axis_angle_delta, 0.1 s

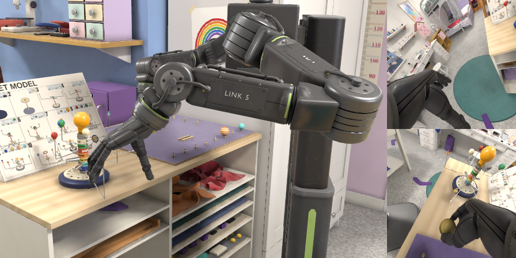R 381 -173 124, -43 -8 -90, 63 68 -36, 14, tips 13 20 104, 13 56 105, 6 37 54, -8 33 49, -18 33 44. L 287 471 216, 0 0 -100, -99 -17 0, 81, tips 13 10 103, 18 -89 104, 3 -90 105, -11 -90 102, -24 -88 86. Base. Camera 57 1223 525, 13 -95 -27, -99 -14 2

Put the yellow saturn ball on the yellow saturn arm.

right position: 3.2 2.2 4.3; rotation: 0.01 -0.06 -1.00 11.0; gripper: 0.0; thumb: 0.1 1.2 -0.3; index: 0.2 -1.4 -0.4; middle: 0.0 0.1 -0.2; ring: 0.0 0.1 -0.1; little: 0.0 0.1 -0.1
left position: 0.0 0.0 0.0; rotation: 0.15 -0.99 -0.02 0.1
base: 0.0 0.0 0.0
